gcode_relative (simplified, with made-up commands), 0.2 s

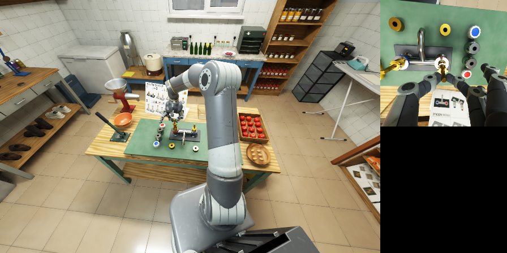R 663 27 226, 3 7 -100, 42 90 8, 6, tips 0 -16 175, 30 94 177, 0 14 178, -30 96 176. Base. Head -19 49. Camera 14 131 896, 62 -21 -75, -33 -94 0

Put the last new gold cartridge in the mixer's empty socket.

G91 G1 X-0.3 Y0.2 Z-12.2 A0.0 B0.0 C0.0 S0.0
